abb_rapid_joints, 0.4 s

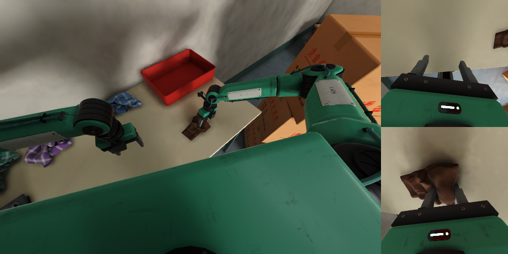R joints 73 46 -105 103 -95 59 28, 498 -190 20, -12 22 -97, 45 -86 -25, 47. L joints 76 49 -86 141 79 -93 101, 350 167 209, -1 0 -100, 15 -99 0, 79. Torso joints 710. Base. Head -14 60. Camera 120 -17 684, 48 -12 -87, -25 -97 0
T_ROB_R: MoveAbsJ [72.7,46.2,-105.3,102.8,-95.4,58.6,28.2], vmax, fine, tool0;
T_ROB_R: g_MoveTo 46.5;
T_ROB_L: MoveAbsJ [75.7,48.7,-86.0,141.3,79.2,-93.1,100.7], vmax, fine, tool0;
T_ROB_L: g_MoveTo 79.2;
Set_torso [710.3];
Set_base [0.0,0.0,0.0];
Set_head [-14.2,60.1];

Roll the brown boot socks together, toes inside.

T_ROB_R: MoveAbsJ [72.3,45.7,-105.1,103.2,-95.4,58.4,28.9], vmax, fine, tool0;
T_ROB_R: g_MoveTo 27.1;
Set_base [0.0,0.2,0.0];
